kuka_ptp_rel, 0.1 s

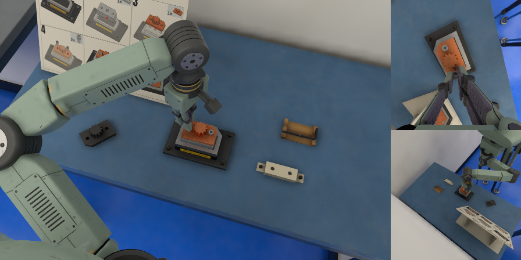R joints -78 108 67 114 63 102 60, 606 111 110, 0 0 -100, -98 21 0, 10. Torso joints 569. Base. Camera 246 -97 796, 44 22 -87, 48 -88 1

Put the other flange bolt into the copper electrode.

PTP_REL {A1 0.06, A2 -0.19, A3 0.27, A4 0.17, A5 0.26, A6 -0.20, A7 -0.07}
GRIP(0.0)
